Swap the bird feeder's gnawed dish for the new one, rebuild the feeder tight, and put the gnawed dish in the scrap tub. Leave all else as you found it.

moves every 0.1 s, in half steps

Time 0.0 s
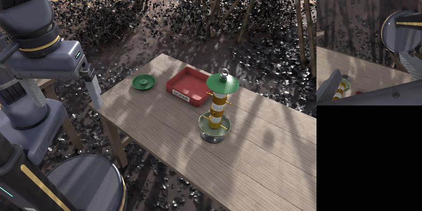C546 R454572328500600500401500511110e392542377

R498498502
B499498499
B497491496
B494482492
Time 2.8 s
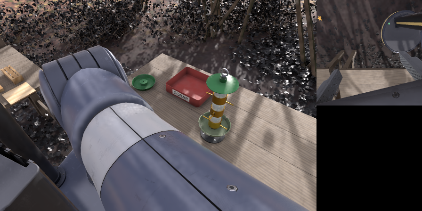C546 R521572237500600500410500543110e478542304

hold
hold
R504502518500508500460
R509506538500518500460
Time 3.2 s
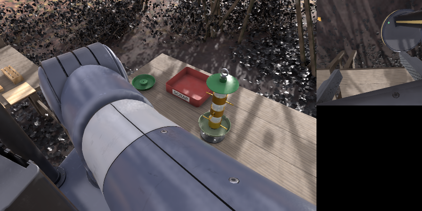C546 R522573239500600500411500546105e478541305

R518512568502534500460
R524516593502546498460
R529520611500550498460
R531522623500552500468
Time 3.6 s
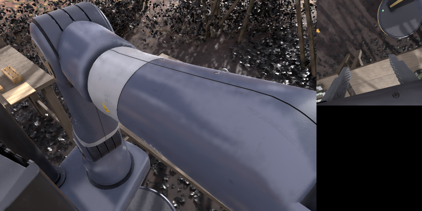C546 R527577260501600500432500574069e473534320

R529522623502550500500
R527520621502546498500
R527520621500538498500
R527520623500534500500
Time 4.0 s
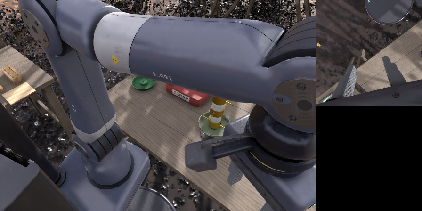C546 R533582287502600500459501591050e465530335

R527520621502530500500
R527520625502530500500
R527520625502530500500
R527522623502530500500
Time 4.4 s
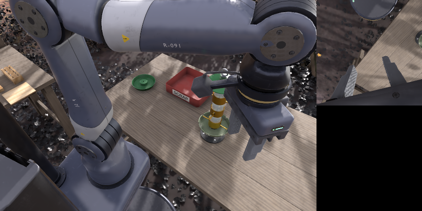C546 R539587314502600500481500598050e458529341

R527522623500528500500
R527520623500528500500
R529520623502530500500
R529522623502530500500
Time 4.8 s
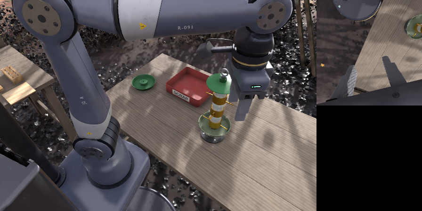C546 R544592341501600499504501600050e458529343

R529522623502530500500
R529520623502530500500
R529522623502530500500
R529524623502530500500
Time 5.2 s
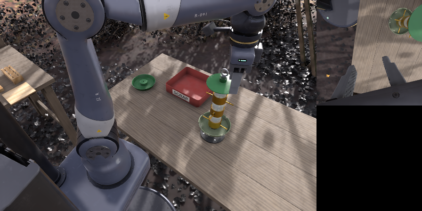C546 R550597368501600499526501597050e466530347

R529524625502530500500
R531524625502530500500
R531524625502530500500
R529524621502532500500
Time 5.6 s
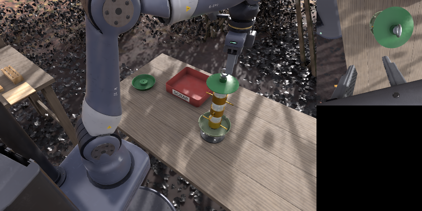C546 R555602395501600499548501588050e479534356

R527526617502532500500
R525526605502530500500
R520522574502522500500
R513516544502514500500
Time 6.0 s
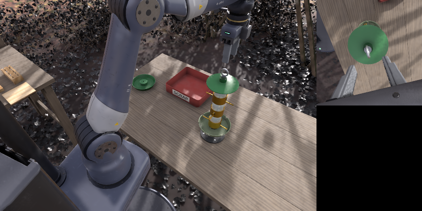C546 R560607415500600499564500577050e489540368

R506508518502508500500
hold
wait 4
R498498498
hold
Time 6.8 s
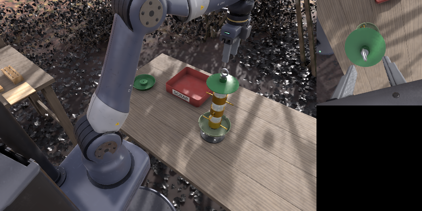C546 R560608416500600500566500576050e490541369

R498498498
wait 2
R496516494500500500482
R492538490
R490558490
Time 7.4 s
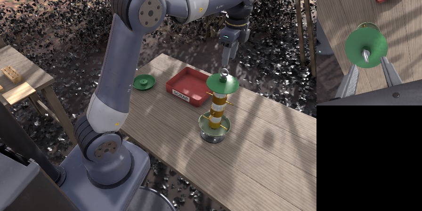C546 R559612415500600500566500576039e490541369

R490566492
R494556494
R498536496
R498518498
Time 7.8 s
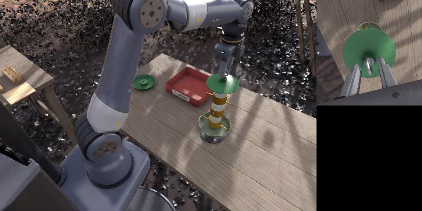C546 R558624414500600500566500576032e491541369

hold
hold
R500498500500500500468
hold
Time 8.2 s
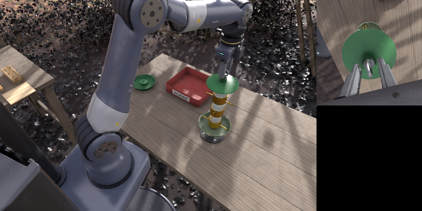C546 R558625414500600500566500576030e491541369

hold
hold
hold
hold
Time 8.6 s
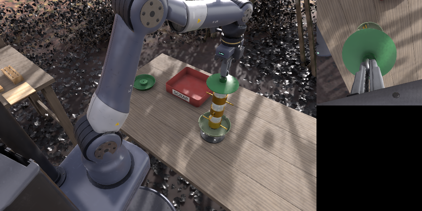C546 R558625414500600500566500576005e491541370

hold
hold
R500498500500454500500
R500498500500406500500
R500498500500388500500
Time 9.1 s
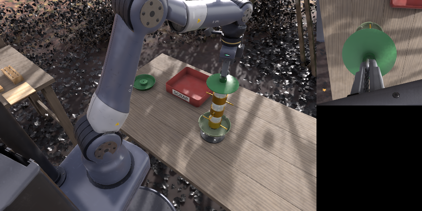C546 R558625414500600500527500596005e491541369

R500498500500388500500
R500498500500388500500
R500498500500388500500
R500498500500386500500
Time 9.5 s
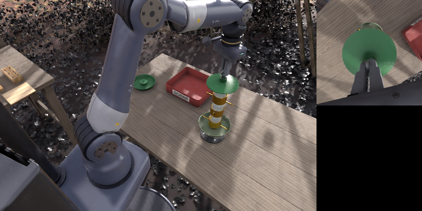C546 R558625414500600500446500584005e491541369

R500498500500388500500
R500498500500388500500
R500498500500390500500
R500498500500388500500
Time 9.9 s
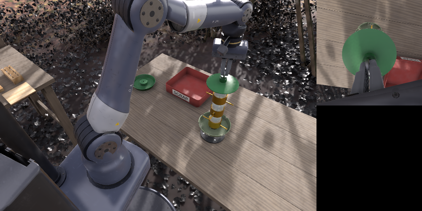C546 R558625414500600500401500516005e491541369

R500498500500390500500
R500498500500390500500
R500498500500390500500
R500498500500388500500
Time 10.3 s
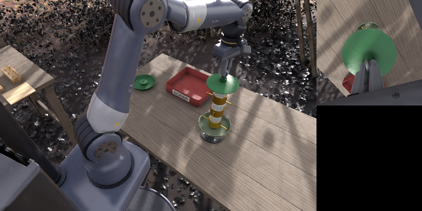C546 R558625414500600500422500437005e491541369

R500498500500388500500
R500498500500390500500
R500498500500388500500
R500498500502390500500
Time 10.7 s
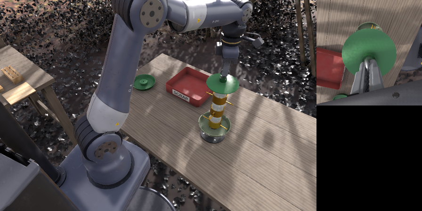C546 R558625414500600500495500400005e491541369

R500498500502396500500
R500498500500436500500
hold
R500498500500496500500
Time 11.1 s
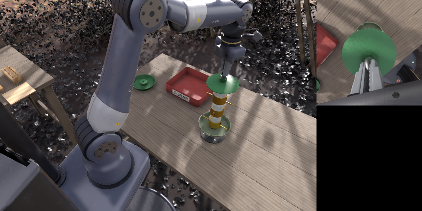C546 R558625414500600500534500406005e491541369

hold
hold
R500498500500502500515
hold
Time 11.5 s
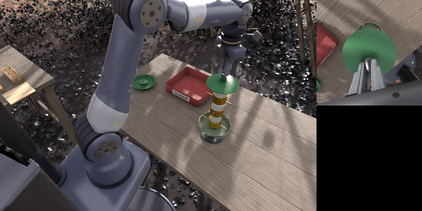C546 R558624414500600500534500406014e491541369

hold
hold
R498500498500508500522
R498500498500550500500
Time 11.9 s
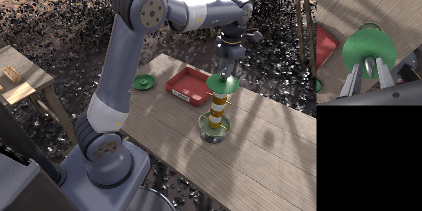C546 R558625414500600500527500404033e491541369

R500500498500594500500
R500500498500612500500
R498498498500616500500
R498498500500618500500
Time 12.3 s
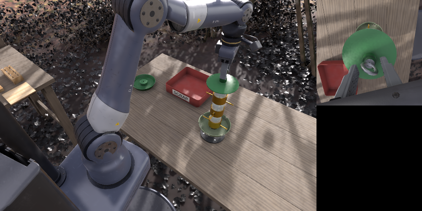C546 R558624414500600500446500416042e491541369

R500498500500618500500
R500500498500618500500
R498500498500618500500
R498498498500618500500
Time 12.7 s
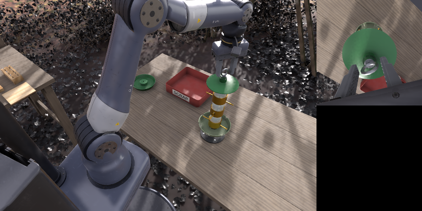C546 R558625414500600500401500490042e491541369

R498498500500616500500
R500500500500616500500
R500500498500618500500
R500498498500618500500
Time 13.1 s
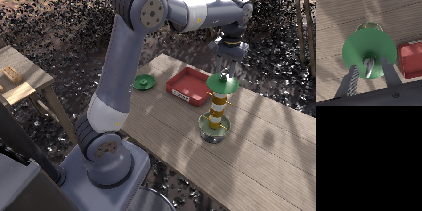C546 R558625414500600500429500570042e491541370

R498498498500618500500
R498500500500618500500
R498500500500616500500
R500498498500616500500
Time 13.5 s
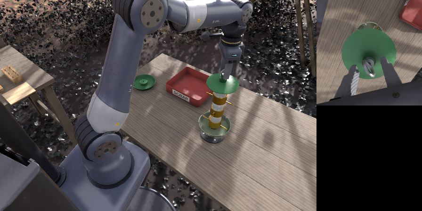C546 R558625414500600500510500600042e491541370

R500498498500618500500
R498498498500618500500
R498500500500616500500
R500500500500616500500
